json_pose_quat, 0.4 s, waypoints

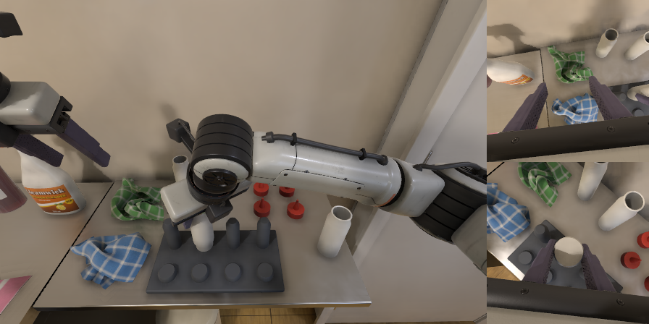R 456 91 1017, 39 27 -88, 57 -82 0, 45. L 483 298 1141, 47 0 -88, 0 -100 0, 76. Base. Head 0 37. Camera 157 0 1380, 80 0 -60, 0 -100 0
{"right": {"position": [0.456, 0.091, 1.017], "rotation": [0.072, -0.926, -0.290, -0.232], "gripper": 0.045}, "left": {"position": [0.483, 0.298, 1.141], "rotation": [0.001, -0.970, 0.002, -0.241], "gripper": 0.076}, "base": [0.000, 0.000, 0.000], "head": [0.001, 0.648]}

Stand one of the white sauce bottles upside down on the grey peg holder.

{"right": {"position": [0.455, 0.091, 1.017], "gripper": 0.058}, "left": {"position": [0.483, 0.297, 1.142], "gripper": 0.077}}
